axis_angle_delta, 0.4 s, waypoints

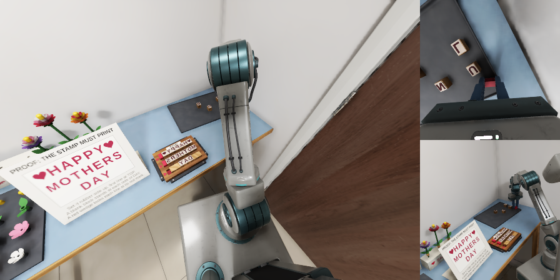R 586 -159 31, 0 1 -100, -19 -98 -1, 23. Camera -4 129 533, 59 -18 -79, -28 -96 0

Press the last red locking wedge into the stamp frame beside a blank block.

position: -0.5 0.7 3.9; rotation: -0.53 -0.84 -0.07 0.1; gripper: 0.0
